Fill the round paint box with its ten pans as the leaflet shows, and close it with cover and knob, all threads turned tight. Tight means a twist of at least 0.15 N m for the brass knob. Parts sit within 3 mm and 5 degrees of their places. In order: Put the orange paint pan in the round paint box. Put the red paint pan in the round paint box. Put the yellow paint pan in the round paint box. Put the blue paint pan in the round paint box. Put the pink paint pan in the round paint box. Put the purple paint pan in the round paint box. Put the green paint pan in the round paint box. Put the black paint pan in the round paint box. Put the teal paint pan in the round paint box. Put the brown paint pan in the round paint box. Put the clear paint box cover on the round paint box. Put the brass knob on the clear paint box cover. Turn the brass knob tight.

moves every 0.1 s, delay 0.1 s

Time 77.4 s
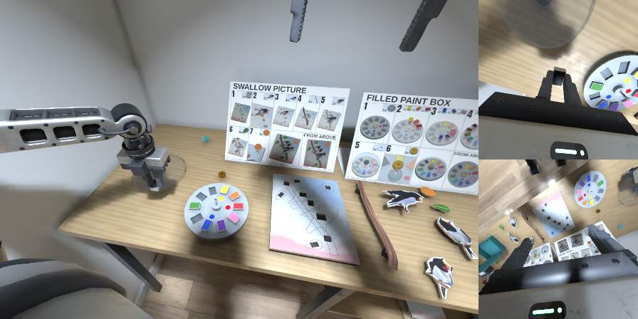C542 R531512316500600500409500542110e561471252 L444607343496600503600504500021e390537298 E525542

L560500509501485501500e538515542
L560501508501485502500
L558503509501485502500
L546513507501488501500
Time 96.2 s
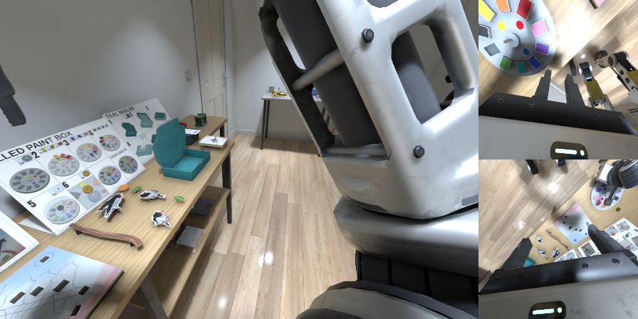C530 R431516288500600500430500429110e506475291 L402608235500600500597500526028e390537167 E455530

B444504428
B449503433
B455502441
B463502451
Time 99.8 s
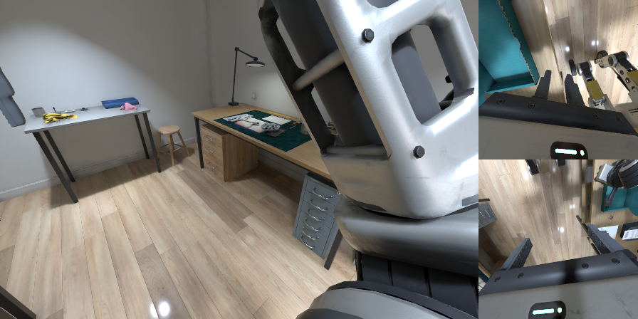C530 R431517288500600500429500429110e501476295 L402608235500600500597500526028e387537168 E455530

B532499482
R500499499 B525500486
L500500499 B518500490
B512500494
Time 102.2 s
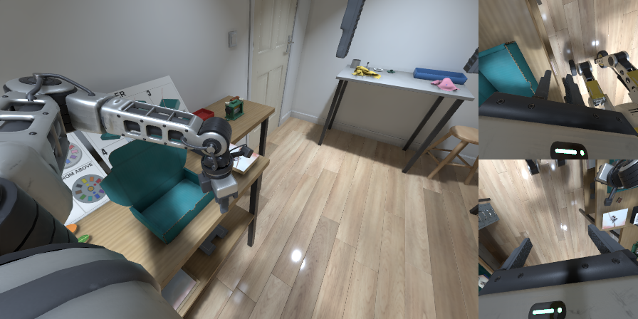C541 R552513305500600500422500563110e565472236 L496604328500600500536500407028e426534334 E539540

hold
hold
hold
hold
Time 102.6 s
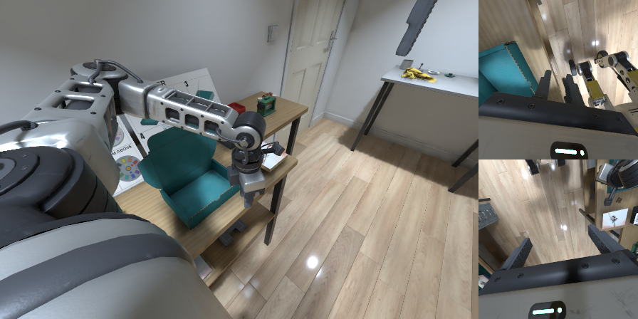C541 R557513301500600500428500569110e565472230 L504604328500600500528500404028e435533340 E544541

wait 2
L498501516500500500509
L497503535
L495505551
L494506559
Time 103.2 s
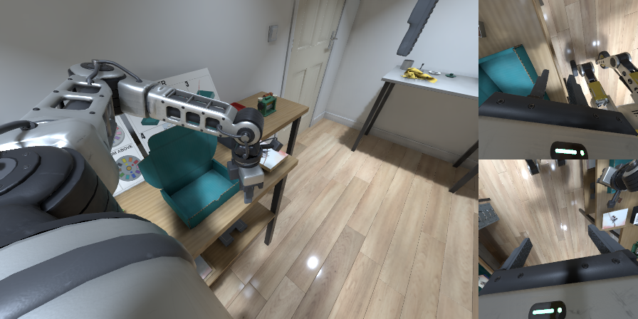C541 R557513301500600500428500569110e565472230 L504605338500600500528500404037e433534339 E544541

L493506563
L494505564
L494506565
L494509562
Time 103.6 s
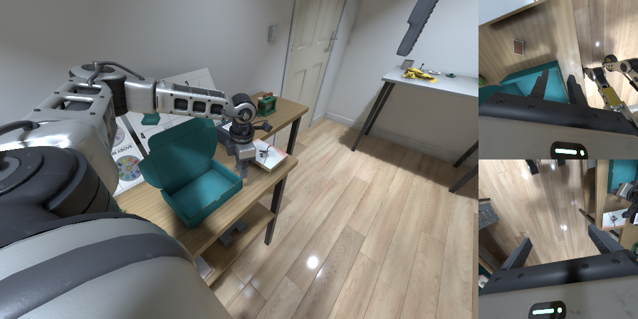C541 R557513301500600500428500569110e565472230 L500607365500600499528499404037e436535340 E544541

L495518549e522504507
L497525534501501500500
L499522518
L500515505
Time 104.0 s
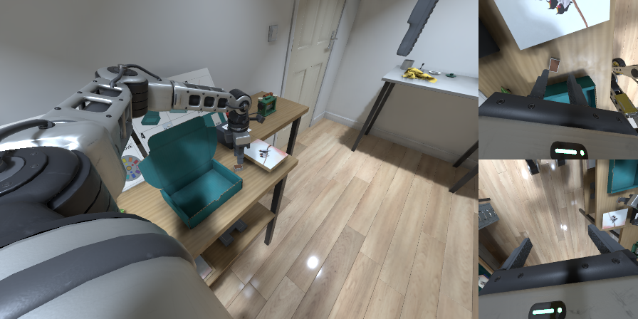C541 R557513301500600500428500569110e565472230 L498615383500600499527499404037e444538343 E544541

L500508500
L500503500
hold
hold
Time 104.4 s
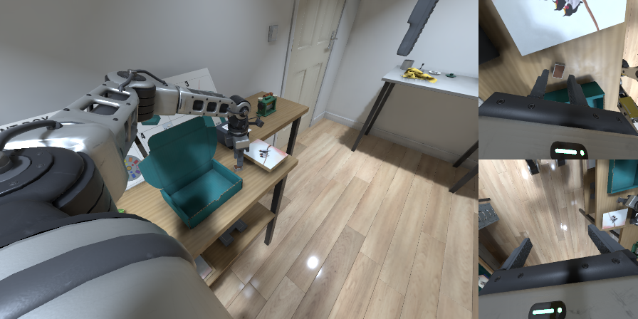C541 R557513301500600500428500569110e565472230 L498618384500600500527500404037e445538343 E544541

hold
L500506499500500500497
L499512499
L499515499
L500513500
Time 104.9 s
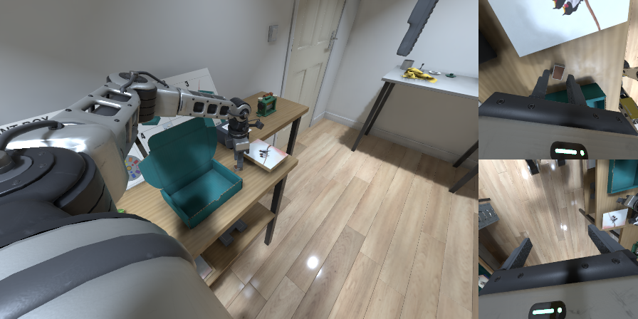C541 R557513301500600500428500569110e565472230 L498621384500600500527500404034e445540343 E544541

L501511500
L501508500
L500504500
hold
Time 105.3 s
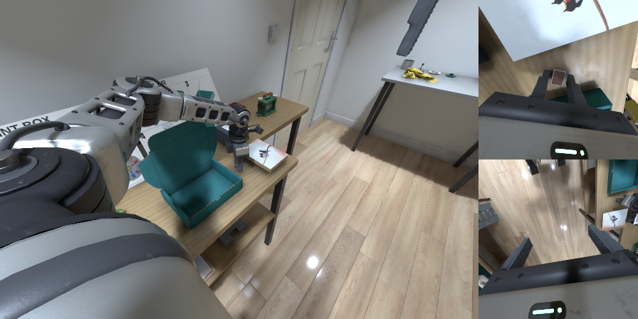C541 R557513301500600500428500569110e565472230 L498626383500600500527500404034e447541343 E544541

hold
L500500500500500500466
hold
hold
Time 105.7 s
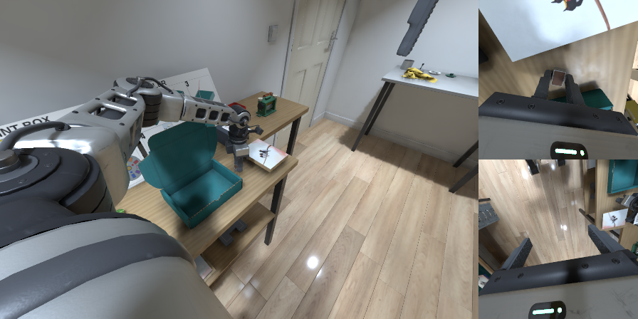C541 R557513301500600500428500569110e565472230 L498626384500600500527500404021e447541343 E544541

hold
L500499500
L500493500
L500485500
L499474499
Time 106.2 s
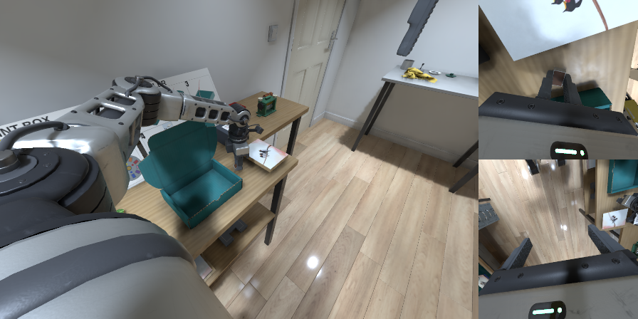C541 R557513301500600500428500569110e565472230 L498623383500600500527500404021e446540343 E544541

L499466496
L495463485
L492465475
L490474471
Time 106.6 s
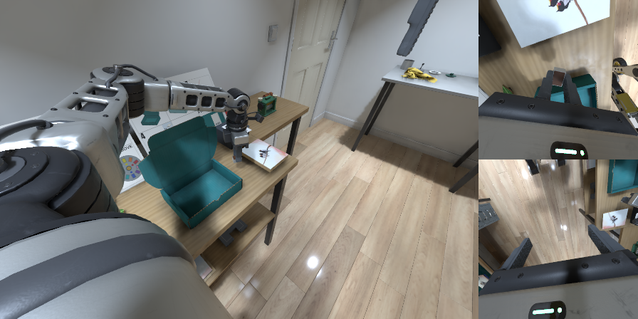C541 R557513301500600500428500569110e565472230 L496608378500600500527500404021e437535341 E544541

L491486473
L495495483
hold
hold
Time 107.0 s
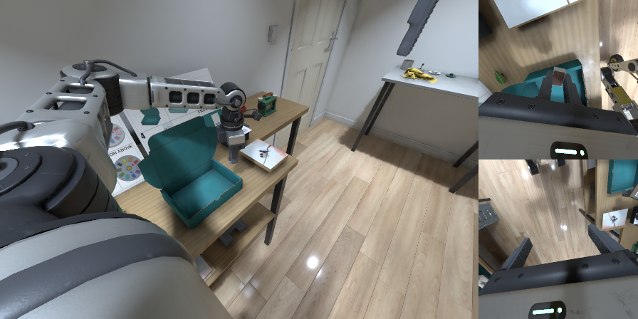C541 R557513301500600500428500569110e565472231 L494604370500600500527500404021e431534338 E544541

hold
B499500500
B493500498
B482500494
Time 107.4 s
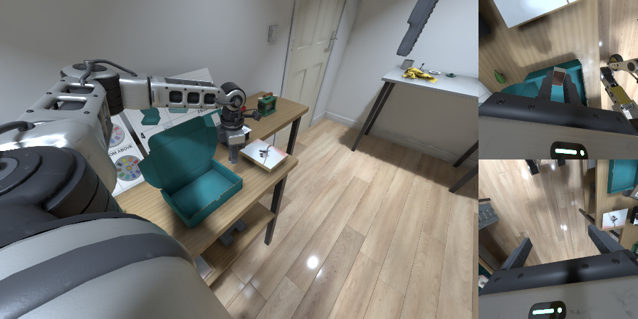C541 R557513301500600500428500569110e565472230 L494604370500600500527500404021e431534338 E544541

L499499499 B470500489
B458501485
B448501481
B441501478
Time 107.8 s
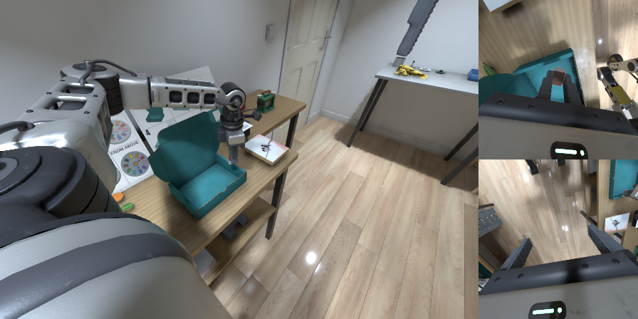C541 R557513301500600500428500569110e565472230 L494604370500600500527500404021e431534338 E544541

B437501477
B435501477
R500500500 B436502477
B439502478
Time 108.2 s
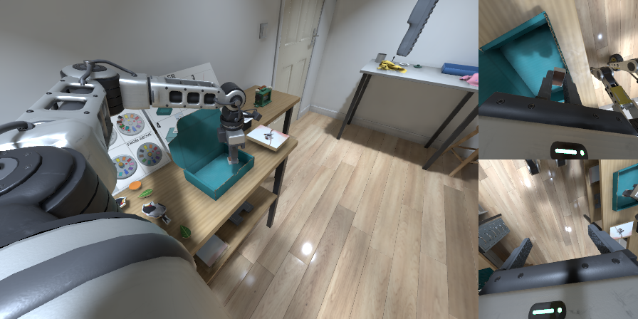C541 R557513301500600500428500569110e565472231 L494604370500600500527500404021e431534339 E544541

B445501480
B453500483
B464500486
B476501491
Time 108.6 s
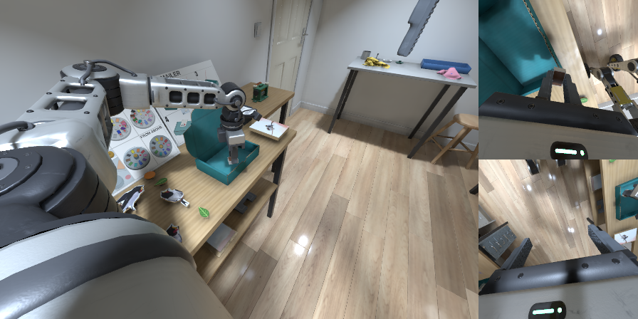C541 R558512301500600500428500569110e565472231 L494604370500600500527500404021e432534339 E544541

B488501496
B495500502
B495499511
R500500500 B489499521
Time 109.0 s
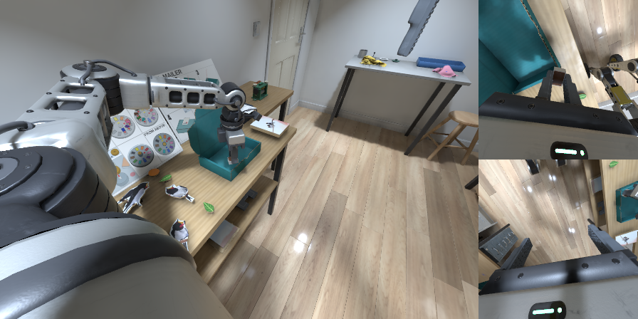C541 R558513301500600500428500569110e565472230 L494604370500600500527500404021e431534338 E544541

L498499499 B482500532
R497499500 B476500541
L498500500500499499500 B472499550
R499500500 B467498557
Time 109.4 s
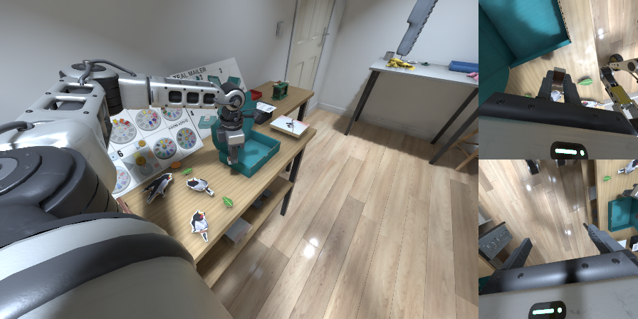C541 R557513301500600500428500569110e565472231 L494604370500600500528500404021e431534338 E544541

B464498565
B461497571
L499500500 B458497575
B456497578
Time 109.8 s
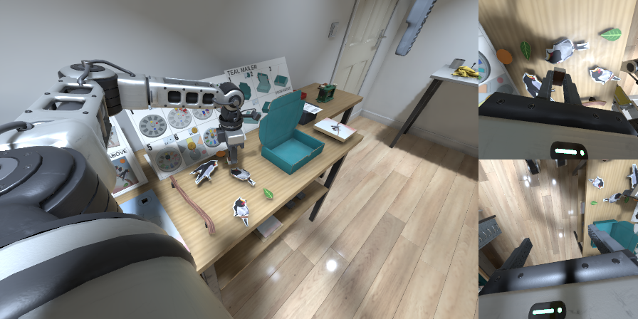C541 R557513301500600500428500569110e565472231 L494604370500600500528500404021e431534338 E544541

L499499499 B455497581
B455496583
R500500500 B455496582
B456497580
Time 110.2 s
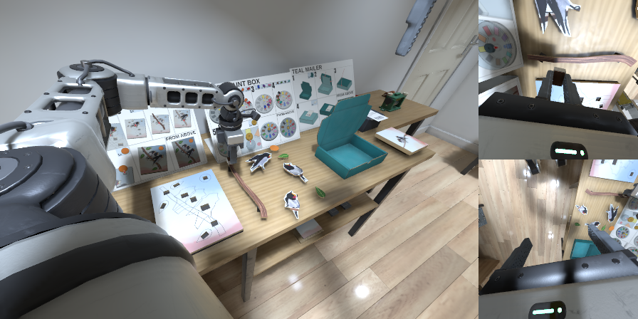C541 R557513301500600500428500569110e565472231 L493604370501600500528500404021e431534338 E544541

L501500500500500501500 B458497576
B460497572
B463498567
R501500499 B467498560
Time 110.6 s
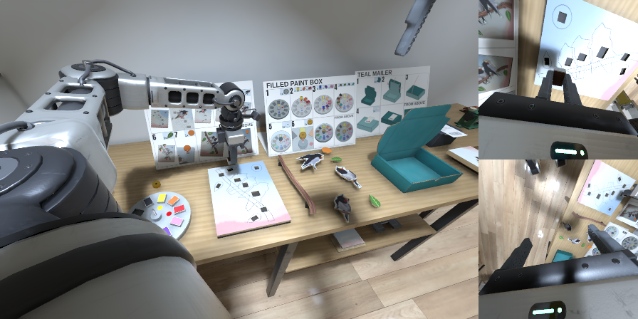C541 R557513301500600500428500569110e565472231 L494604370500600500528500404021e431534338 E544541

B471499552
B475499544
R502500500 B481499535
L501500500 B486500525
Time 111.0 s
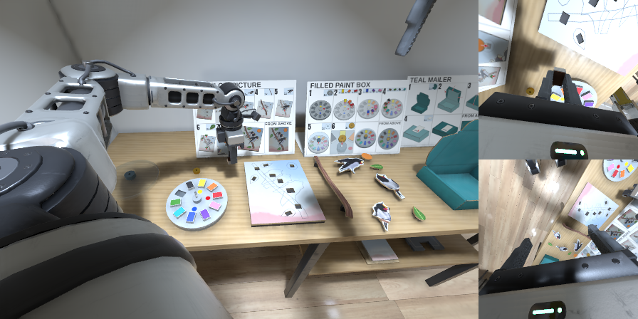C541 R557512301500600500428500569110e565472231 L494604370500600500528500404021e431534338 E544541

L502500500 B492500515
R502501500 L502500500
hold
hold
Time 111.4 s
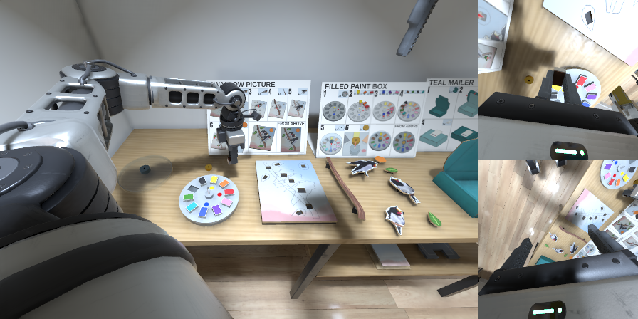C541 R558513301500600500428500569110e565472231 L494604370500600500528500404021e431534338 E544541

L500500501
hold
hold
R500500500
hold
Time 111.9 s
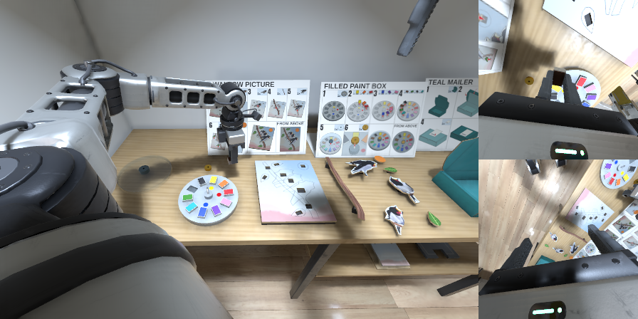C541 R557513301500600500428500569110e565472230 L494604370500600500528500404021e431534338 E544541

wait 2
L486501493501509500500
L470503486502518499500
L457504480503526498500
L451505476503530498500
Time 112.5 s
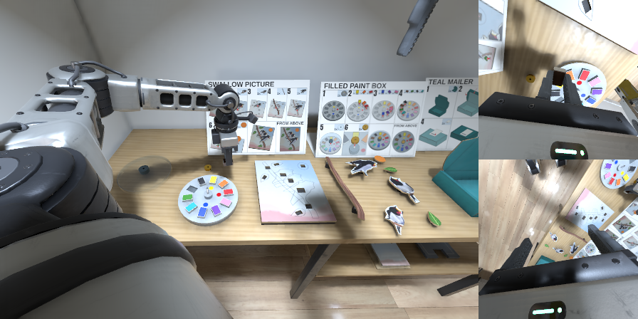C541 R557513301500600500428500569110e565472230 L486605366501600502511502401021e420534332 E544541

L448507474502532498500
L450509475502531497500
L460517481501525497500
L473524487501517499500
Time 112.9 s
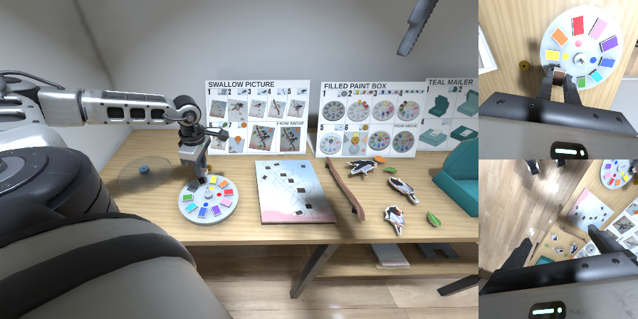C541 R557513301500600500428500569110e565472231 L465608356507600505467507406021e402533315 E544541

L487521494500509500500
L496514498
L500507500
hold
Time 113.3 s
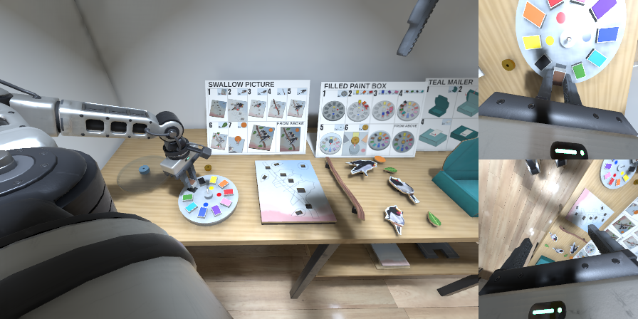C541 R557513301500600500428500569110e565472230 L460616353508600504456507411021e401532314 E544541

hold
L500500500
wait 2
L501504499
L502508499
L502509499
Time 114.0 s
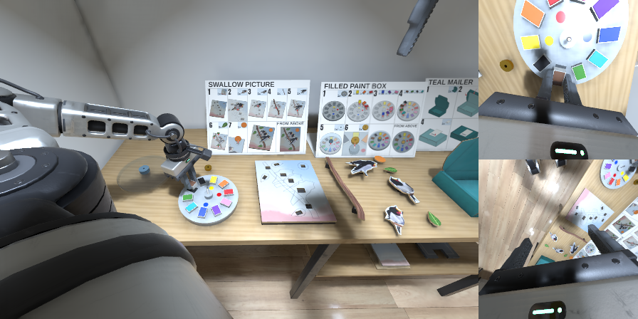C541 R557513301500600500428500569110e565472231 L460618353508600504456507410021e402532315 E544541

L501507500
L497504499
L495502498
L497503499499499503500
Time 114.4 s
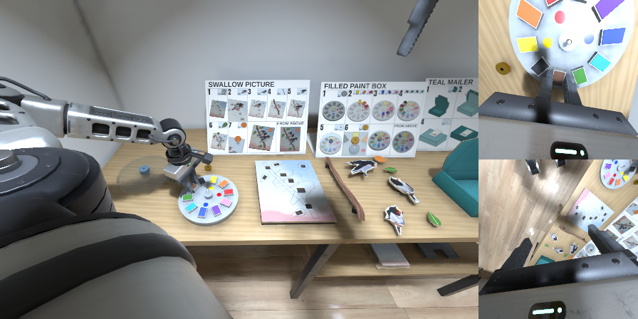C541 R557513301500600500428500569110e565472230 L460620353508600504456507410021e402532315 E544541

L499503500497499505500
L500504500497500506500
L500504500497500505500
L500503500
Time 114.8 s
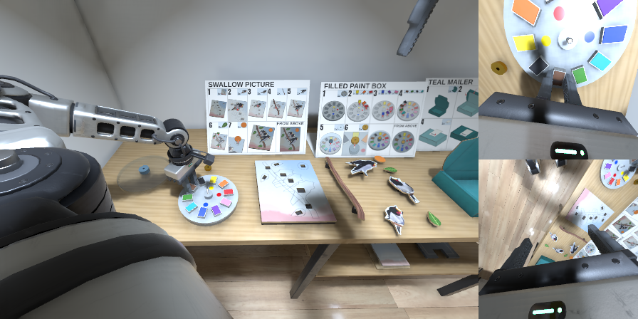C541 R557513301500600500428500569110e565472230 L460621353501600501456502410021e405533319 E544541

hold
hold
L500500500500500500510
L500500500500500500507
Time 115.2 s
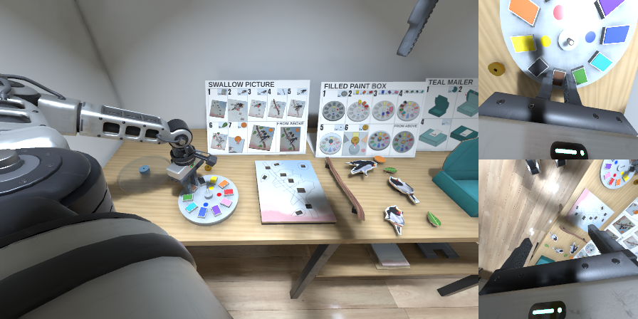C541 R557513301500600500428500569110e565472230 L460622353500600500456500410026e405533319 E544541

hold
hold
L500496500
L500490500
L495480503
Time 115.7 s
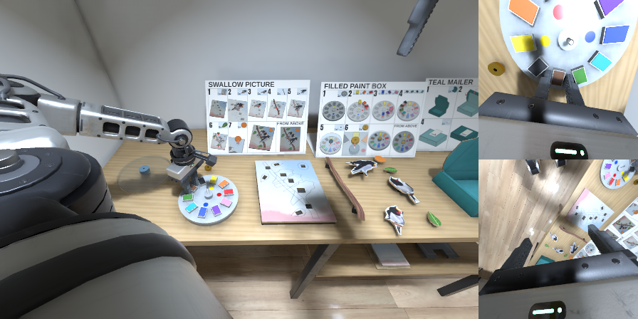C541 R557513301500600500428500569110e565472230 L460621353500600500456500410028e405533318 E544541

L486469507e486500484
L471470513e483500479
L456482520e484500478
L446493525e488499482
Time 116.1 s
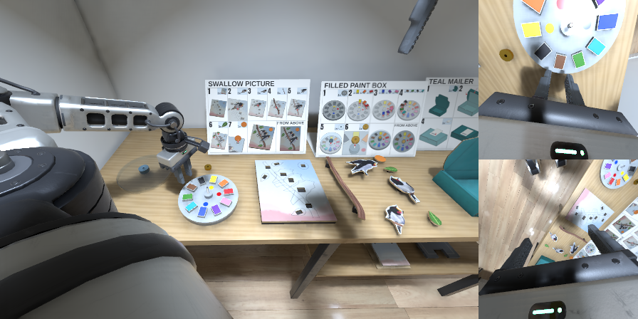C541 R557512301500600500428500569110e565472231 L451609357500600500456500410028e399532310 E544541

L443499527e492500487
L442501527e494500491
L442501527e498501497
L448505524e501501503
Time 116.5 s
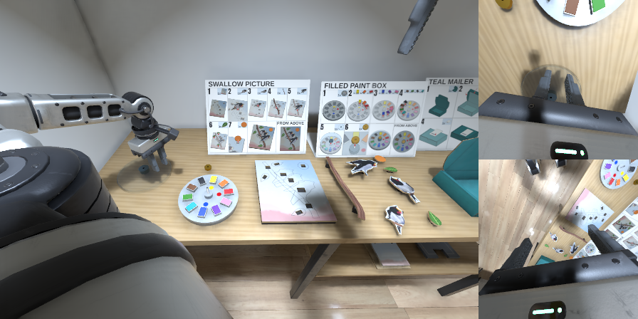C541 R557512301500600500428500569110e565472231 L426609368500600500456500410028e396532306 E544541

Re500499500 L459512519e504503507
L474516512
L489514506
L497510501
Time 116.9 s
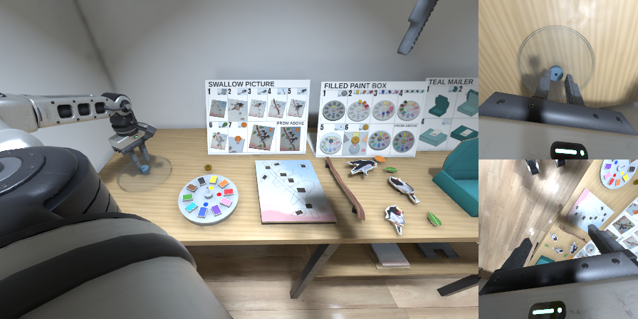C541 R557512301500600500428500569110e565472230 L411614375500600500456500410028e398533309 E544541

L500505500
L500502500
hold
hold
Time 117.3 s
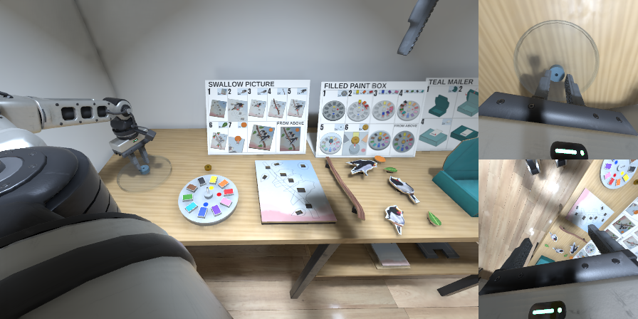C541 R557512301500600500428500569110e565472230 L411616375500600500456500410028e398533310 E544541

L498501502500500500522
L496504505
L497511504
L499517501
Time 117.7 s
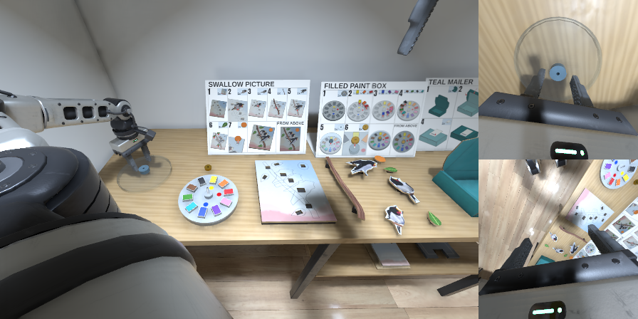C541 R557512301500600500428500569110e565472230 L410618376500600500456500410050e399534311 E544541

L500516500
L499512500
L500506500
hold
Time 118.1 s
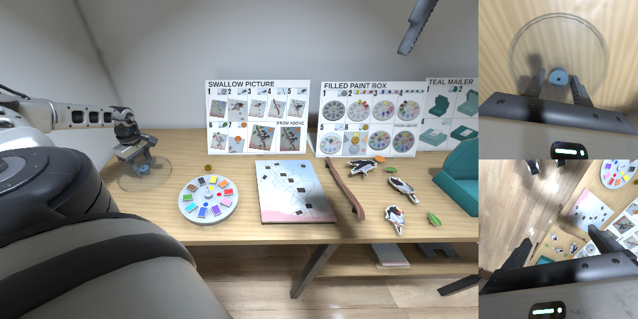C541 R557512301500600500428500569110e565472230 L410623376500600500456500410050e401534314 E544541

hold
L500500500500500500460
L500500500500500500460
L500500500500500500462
hold
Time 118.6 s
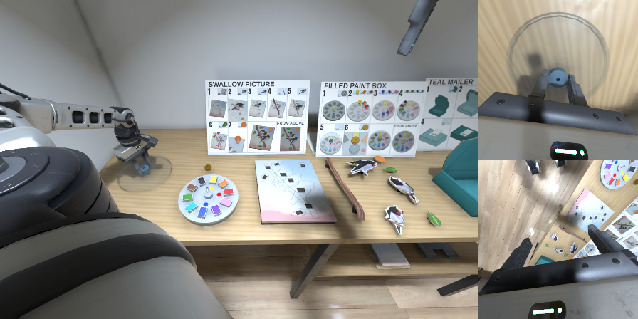C541 R557512301500600500428500569110e565472231 L410623376500600500456500410035e401534314 E544541

L500499500
L500493500
L501485500
L503471499
L508461496
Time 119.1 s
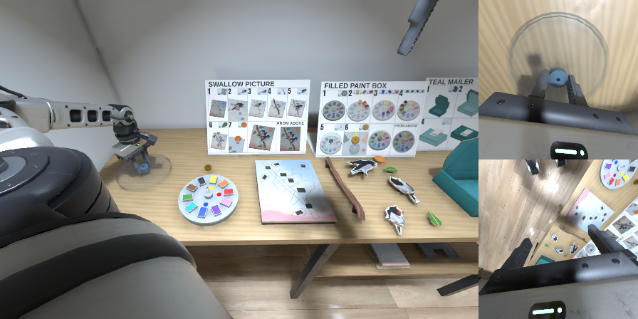C541 R557512301500600500428500569110e565472230 L410619376500600500456500410035e399533311 E544541

L522464489e491499484
L538474482e493501487
L549487477e496500494
L553496475e500499500
